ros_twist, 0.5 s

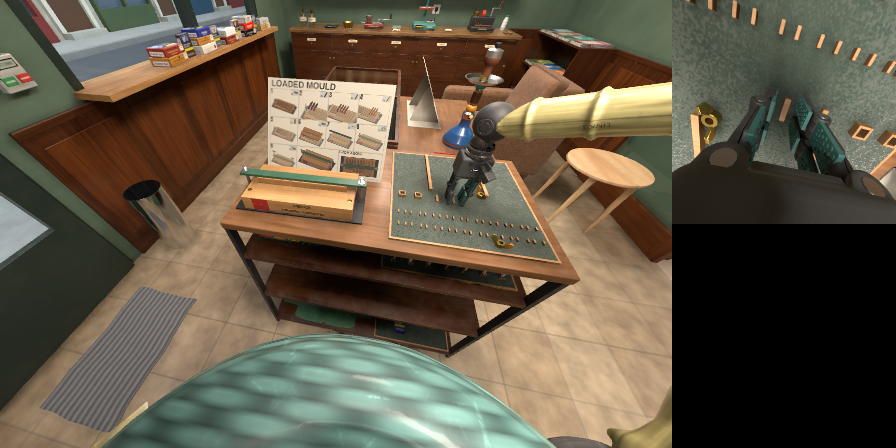R 704 -291 29, 1 -1 -100, 6 100 -1, 26. Camera 128 10 492, 66 9 -74, 13 -99 0

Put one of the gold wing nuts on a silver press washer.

twist: {linear: {x: 0.007, y: -0.027, z: 0.053}, angular: {x: 0.00, y: 0.01, z: 0.06}}
gripper: {position: 0.027}
